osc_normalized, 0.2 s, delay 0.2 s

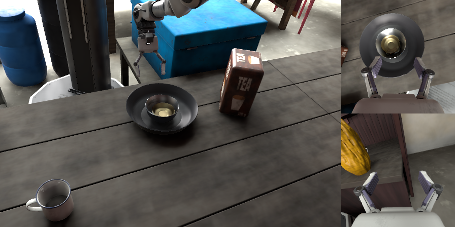R 592 -339 62, 69 72 -7, 69 -69 -21, 96. L 180 456 150, 50 33 -80, 43 -89 -10, 80. Camera 988 732 755, -71 -16 -68, -30 95 9

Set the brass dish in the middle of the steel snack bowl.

done
